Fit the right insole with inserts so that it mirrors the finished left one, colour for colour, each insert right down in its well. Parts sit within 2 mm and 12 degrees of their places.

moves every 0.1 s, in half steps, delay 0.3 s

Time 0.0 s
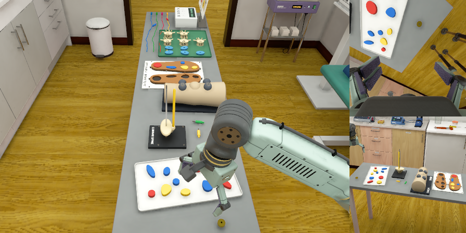C542 R519641341485599503553510416120e605615306

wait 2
B500502499
B500504497
B500505496
B500507495
B499509494
B499511492
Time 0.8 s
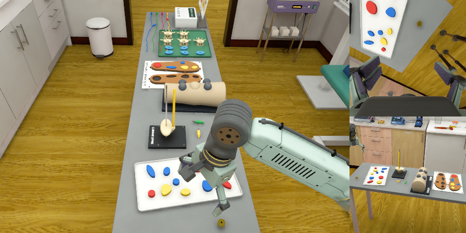C542 R519641341485599503552510415120e605615305

B500512491
B500514490
B499515489
B499517488
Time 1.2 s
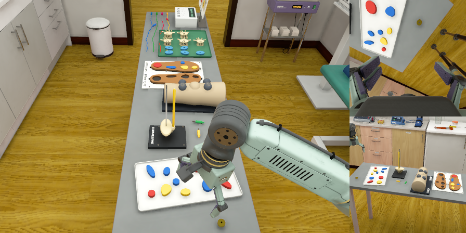C542 R518641341485599504550511414120e603615303

B500519486
B500520485
B499522484
B499523484
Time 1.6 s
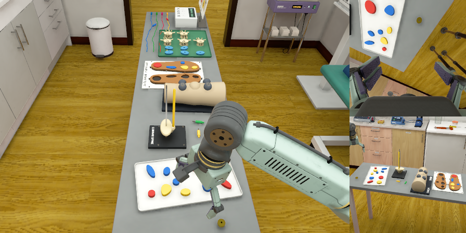C542 R516641340485599504547511413120e600615300

B499526482
B500527481
B500528479
B499529479
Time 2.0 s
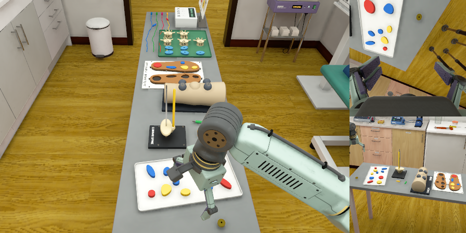C542 R513641340486599505543511410120e595615296

B499531477
B499532477
B499533476
B499534475
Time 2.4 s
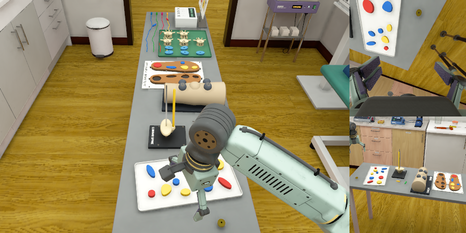C542 R510641339486599506537510408120e589615290

B500536474
B500537474
B499537473
B499539472
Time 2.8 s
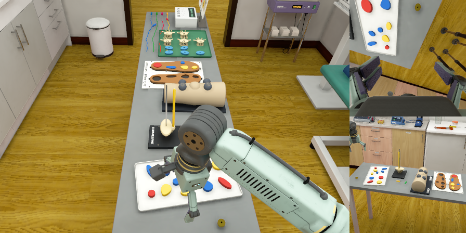C542 R506641339486599507530511405120e581615284

B499540471
B499541471
B500541471
B500542469
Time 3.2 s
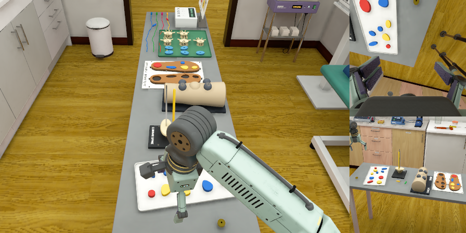C542 R501641339487599508522511403120e572615278

B499543468
B499544468
B499543469
B500544469
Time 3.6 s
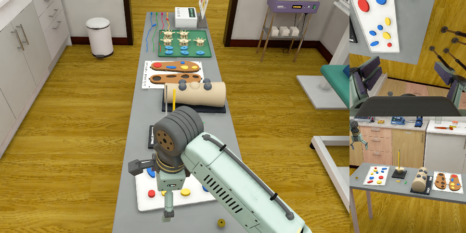C542 R495642340488599509513510401120e560615273

B500546467
B499545467
B499545467
B499545468
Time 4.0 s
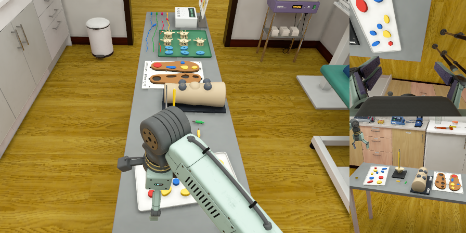C542 R490641341489599510503511401120e548615267

B500547466
B500546467
B499546467
B499546467
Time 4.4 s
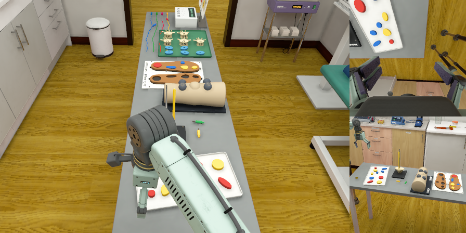C542 R484641342490599511493511401120e535615264

B500546467
B500546466
B499547466
B499546467
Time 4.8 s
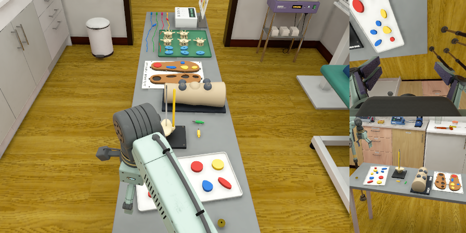C542 R479641345491599512483511402120e521615261

B499545467
B500545468
B500545468
B499544468
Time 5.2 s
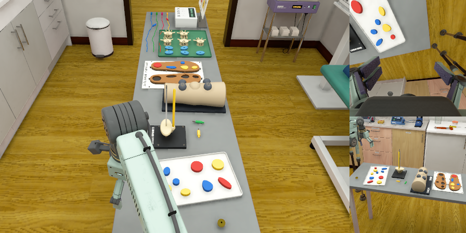C542 R474641348492599513473511404120e507615260

B499543469
B499543469
B500541470
B500541470
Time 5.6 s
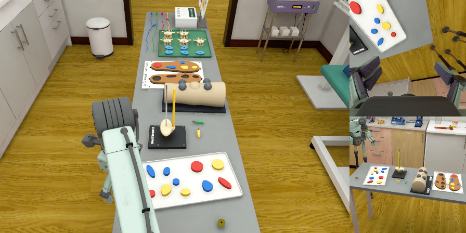C542 R469641351494599514464511407120e494615261

B499540471
B499539472
B499539472
B499538473
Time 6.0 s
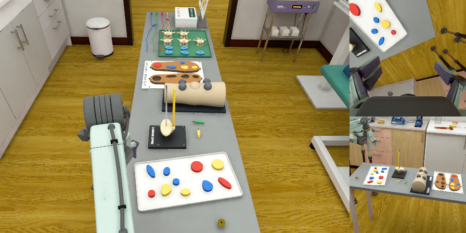C542 R465641354495599514455510411120e481615262

B499536474
B500536474
B500535475
B499533476
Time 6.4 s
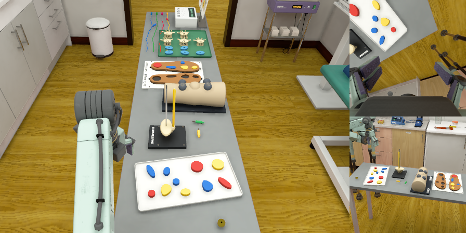C542 R461641358496599515448511415120e469615265

B499531477
B499530478
B499529480
B500528480
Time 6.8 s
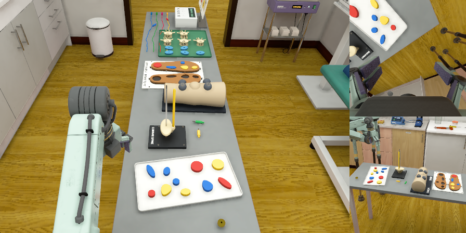C542 R459641361497599515442511420120e459615268

B500527480
B499524482
B499522484
B499521485
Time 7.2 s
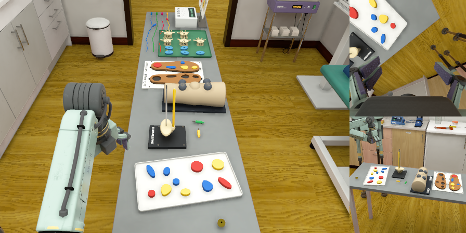C542 R457641364498599515437511423120e451615271

B500520486
B500519487
B499517488
B499515489
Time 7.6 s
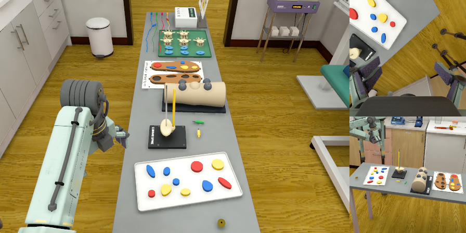C542 R455641366499599515433510427120e445615274

B500513490
B500512491
B499510493
B499509494
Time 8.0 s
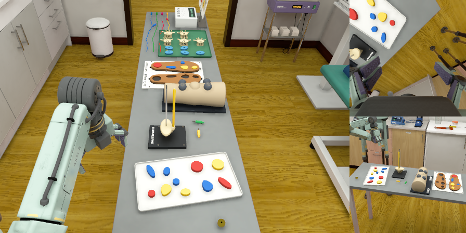C542 R454641368500599515430511429120e440615276

B500507495
B500505496
hold
B500501499
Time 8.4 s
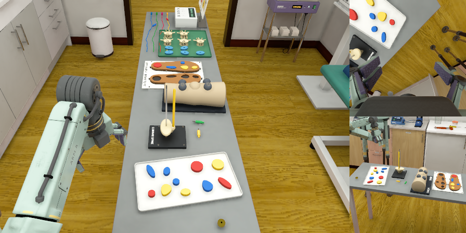C542 R453641369500599515429511431120e437615278

hold
hold
hold
hold
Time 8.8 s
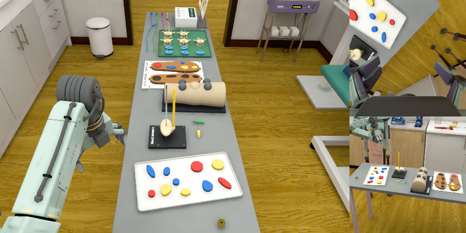C542 R453641369500599515428511431120e436615278

B500501499
B500503498
B500505496
B500508495
B500510493
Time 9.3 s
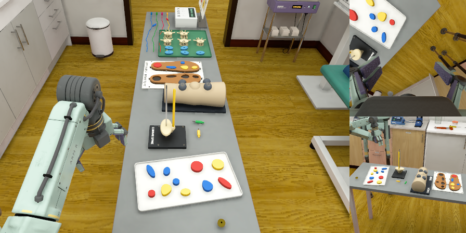C542 R453641369500599515428510431120e436615278

B500512491
B499514489
B499517488
B500519486
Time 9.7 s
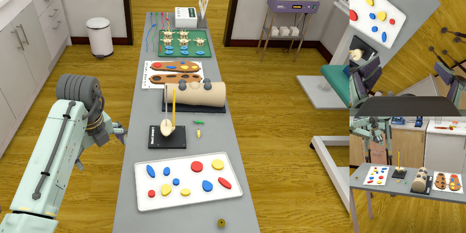C542 R453641370500599515427510432120e435615279

B500522484
B500523483
B499525482
B499527480
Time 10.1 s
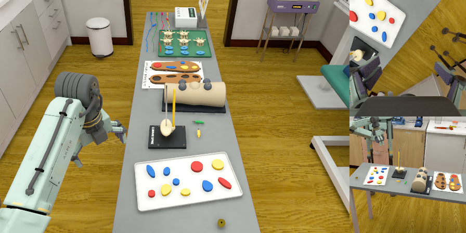C542 R452641372501599515424511435120e430615282

B500529479
B500531477
B500533476
B500534475
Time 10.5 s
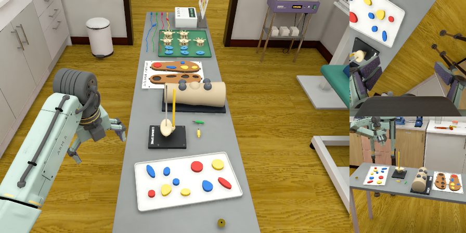C542 R451641375502599515421511440120e424615286

B500536474
B500536474
B500538472
B500539471
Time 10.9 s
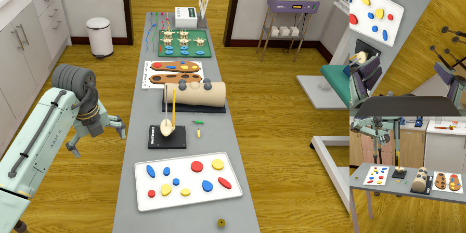C542 R450641379503599515416511446120e417615292

B499541470
B499542470
B500543469
B500544467
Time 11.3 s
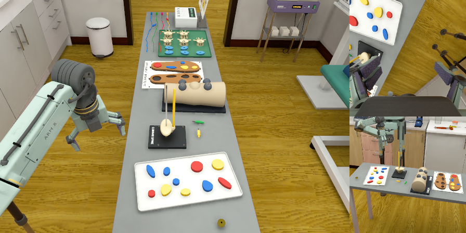C542 R449641384504599514412511454120e409615300

B500543468
B500544467
B500546467
B500546467
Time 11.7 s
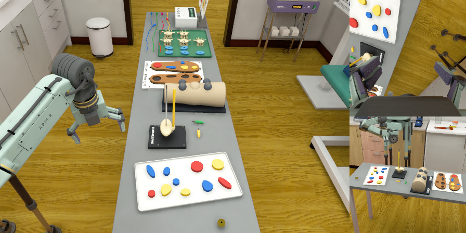C542 R448642389506599514408510462120e400615309

B500546467
B500546466
B500546466
B500545467
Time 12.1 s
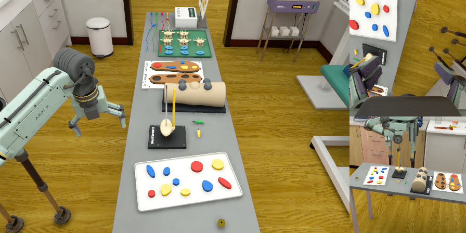C542 R448641395507599513405511472120e392615320

B500545467
B500545467
B500544468
B500544467
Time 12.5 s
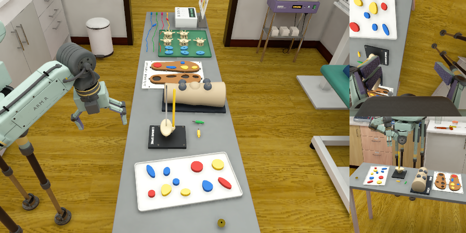C542 R448641400508599513402511482120e385615331

B500543468
B500542469
B500542470
B500539472
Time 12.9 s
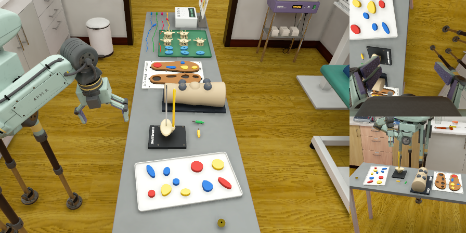C542 R449641405509599512401511492120e379615344

B500539472
B500537473
B500536473
B500534474
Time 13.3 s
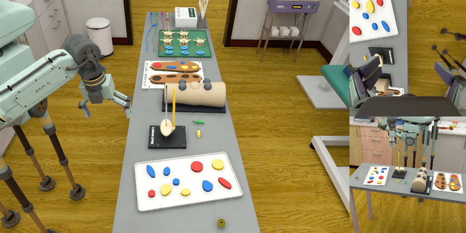C542 R451641410511599511401511501120e375615355

B499532476
B499531478
B500530479
B500528480
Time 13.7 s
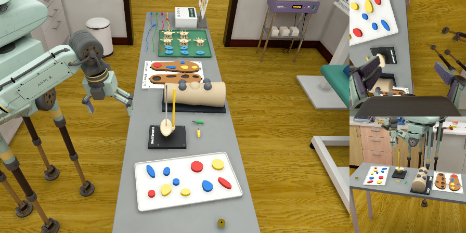C542 R453641414511599510401511509120e373615366

B500526481
B500523483
B499521484
B499519486
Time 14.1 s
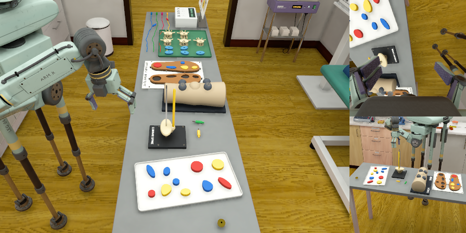C542 R454642418512599509402510515120e371615375

B500518487
B500516489
B500513491
B500510492
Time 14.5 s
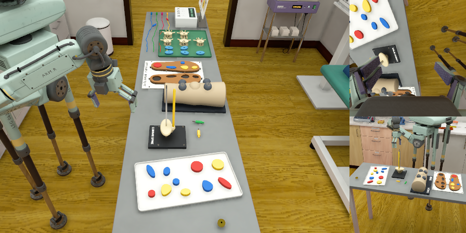C542 R455641420512599509403511520120e370615381

B500508494
B499506496
B499504497
hold
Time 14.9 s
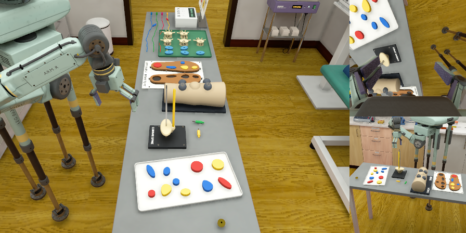C542 R456641421513599508403510522120e370615385

hold
hold
hold
R506494499497500498460
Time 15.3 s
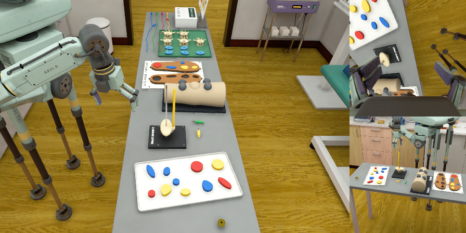C542 R456641421513599508403510523120e370615386

R512488496493500493460
R521482492489500488460
R531476491486500484460
R543472487481500481460
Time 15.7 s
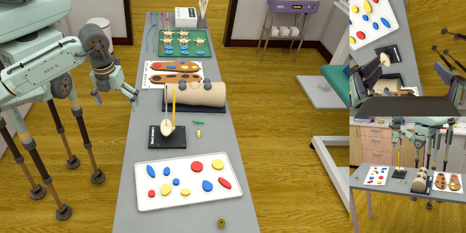C542 R457641421514599506403512523117e370614386

R553468483477500476460e523492500
R562468484475498473500e533506492
R567470483475496473500e531502496
R574472480475496473500e539508494
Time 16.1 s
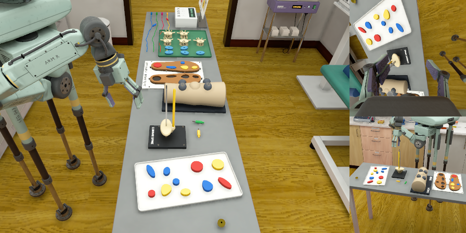C542 R465635419526596494406527520084e372611388

R584474479476494474500e551518489
R592480477479492477500e557516491
R600484475483492482500e573526489
R603492474489490491500e580524496
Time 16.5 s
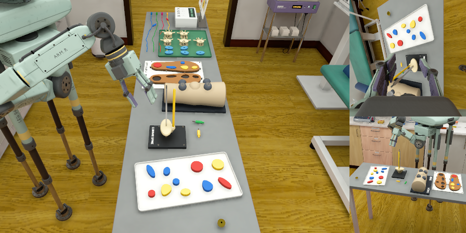C542 R480628415545586478413548511058e380612386

R601506473496490500500
R598518474502490513500
R590526476507490523500
R574534480510492530500
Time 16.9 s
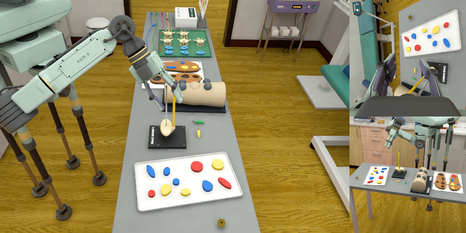C542 R502626409555579473418557499058e396616385

R558540482512494531500
R546544483513494532500e577500536
R534546486513496532500
R525546490513498532500
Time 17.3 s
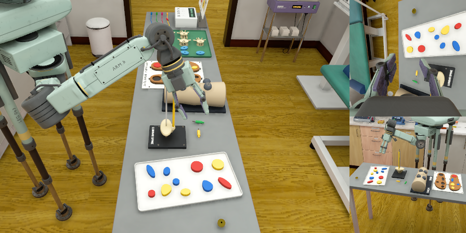C542 R520632404540590481409541497058e416617390

R518548494513498532500e565506543
R509540496511498528500e553504540
R503530499510498522500
R500524500507498516500
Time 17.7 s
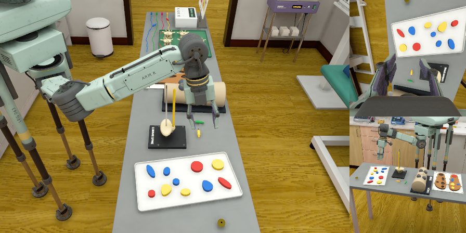C542 R527642402518598492402517497058e432618399

R501516498504500509500
R500508500501500506500
R500504500501500503500
R500502500
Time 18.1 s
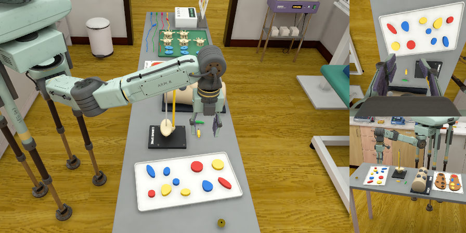C542 R528648401502600499400502496058e442620406

hold
hold
hold
hold
R498512499
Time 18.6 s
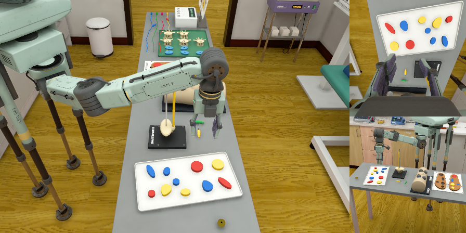C542 R528649401500600500400500497058e444621407

R497526498
R496542495
R497556493
R495576492e481534470
R492586490e476538466
